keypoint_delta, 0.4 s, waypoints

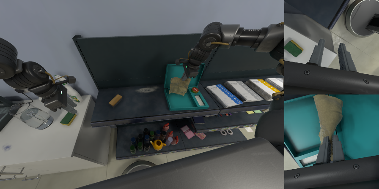R 281 411 508, -1 97 24, -5 -24 97, 7. L -334 391 255, 13 99 6, 44 0 -90, 30. Base. Head -13 49. Camera 578, 0 75 66, 100 0 0

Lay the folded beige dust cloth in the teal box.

R504594437500501492501506484 L500500500 B500500500
